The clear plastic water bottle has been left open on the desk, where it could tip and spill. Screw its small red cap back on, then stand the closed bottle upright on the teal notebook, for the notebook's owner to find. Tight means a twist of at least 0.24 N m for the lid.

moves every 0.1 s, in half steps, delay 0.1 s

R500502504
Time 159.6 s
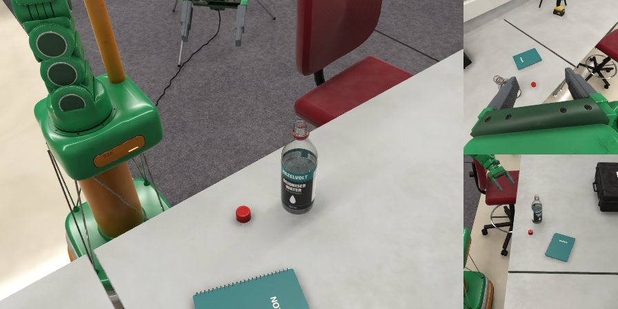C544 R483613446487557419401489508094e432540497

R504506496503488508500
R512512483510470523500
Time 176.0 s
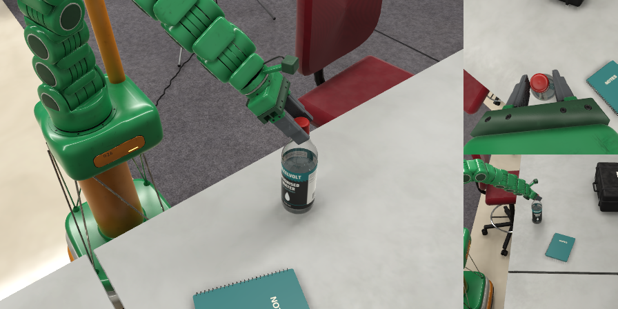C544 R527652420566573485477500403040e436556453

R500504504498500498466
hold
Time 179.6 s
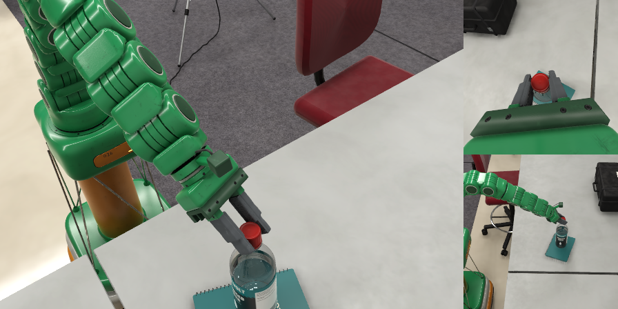C544 R500646351557572459442500419034e426559425

R500512502
R500508502
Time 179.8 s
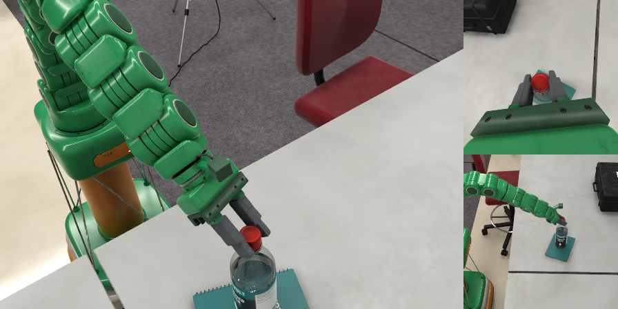C544 R500648351557572459441500419034e426560424

R500504502
hold
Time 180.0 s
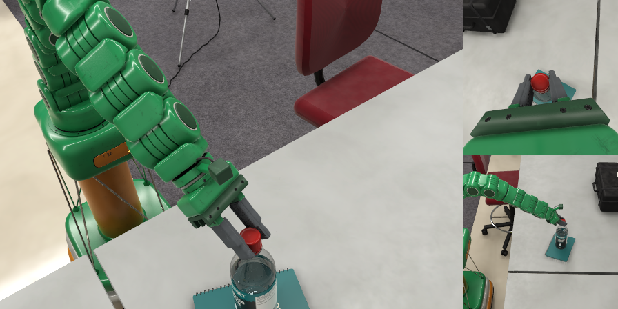C544 R500649351557572459441500419034e425561423

hold
R502502502498500500523
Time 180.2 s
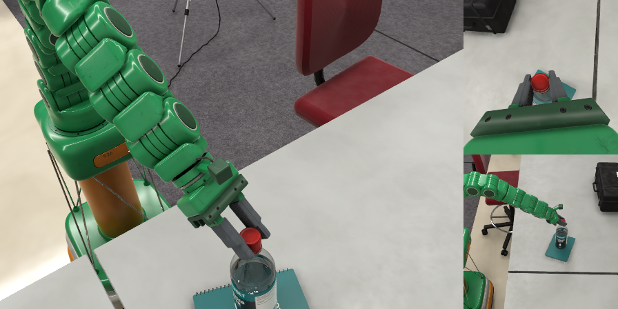C544 R500649351557571459441500419034e425561423

hold
hold
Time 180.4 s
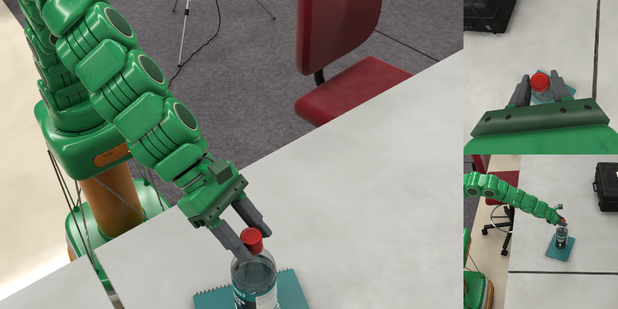C544 R500649351557571459442500419049e425561423

hold
R495490506500500500507
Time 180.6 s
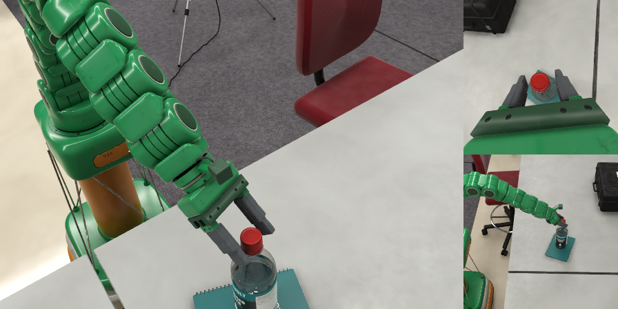C544 R500649351557571459441500419057e425561423

R487472513
R478454520500502500512
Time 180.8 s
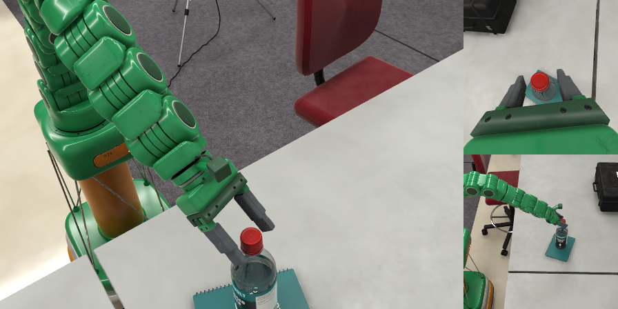C544 R499647351557571459442500419064e425561424

R471442523
R469434527500502500511
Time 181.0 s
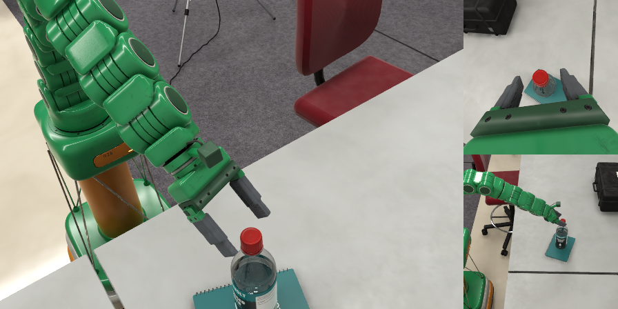C544 R497642353557571458441500419076e423557428

R469432529
R471440525500502502507
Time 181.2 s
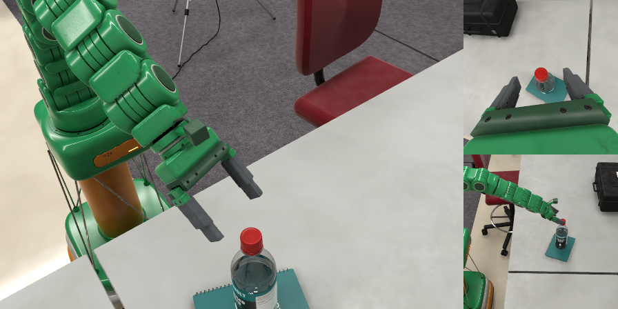C544 R493634356557571458440500420087e420552433

R476448521
R482464516
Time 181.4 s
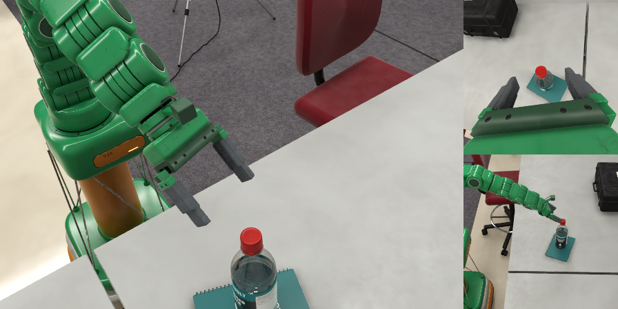C544 R490627358556571457439499420094e418548438

R493484507
R500498502
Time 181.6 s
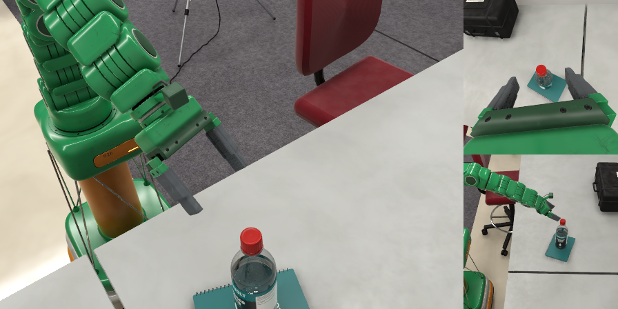C544 R488624359556571457440499420094e417546442

hold
hold
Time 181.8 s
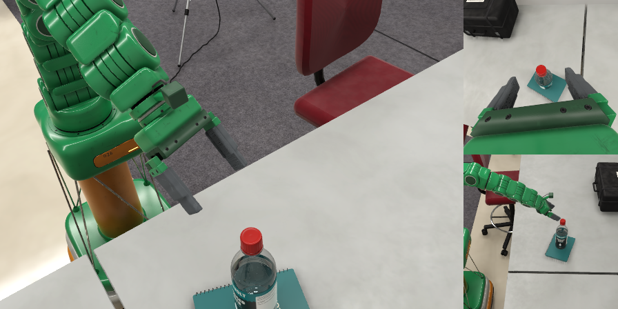C544 R488624359556571457440499420094e417545442

hold
hold
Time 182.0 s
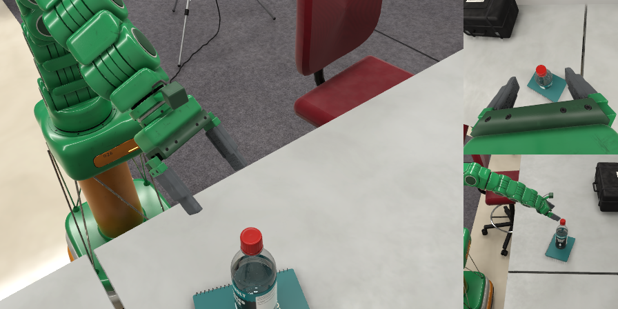C544 R488624359556571457440500420094e417545442

hold
hold
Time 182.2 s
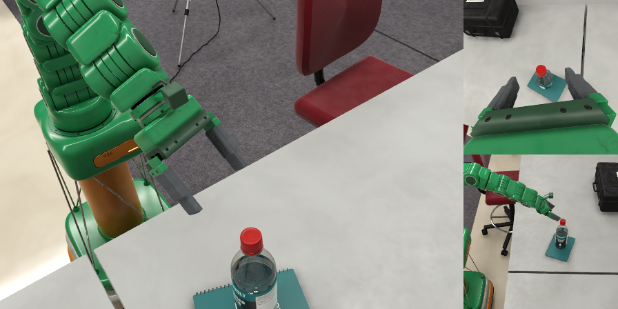C544 R488624359556571457440500420094e417545442

hold
hold
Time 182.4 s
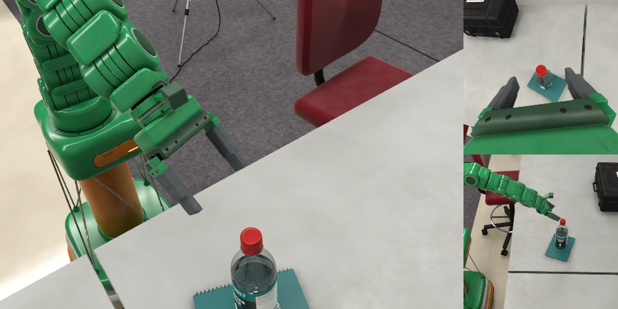C544 R488624359556571457440500420094e417545442

done
